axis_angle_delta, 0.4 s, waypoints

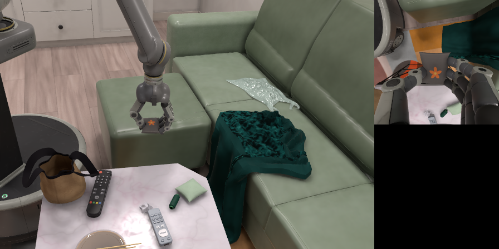R 161 -578 541, 0 0 -100, 55 -84 0, 44, tips 0 -36 176, 30 31 178, 0 32 178, -30 31 178. Camera -723 -1076 1303, 74 31 -60, 43 -90 8

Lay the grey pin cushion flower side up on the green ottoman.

position: 8.6 4.9 -1.5; rotation: 0.93 -0.25 0.28 0.3; gripper: 2.8; thumb: 0.0 0.4 -0.1; index: 0.0 -0.2 -0.1; middle: 0.0 -0.2 -0.1; ring: 0.0 -0.1 0.0
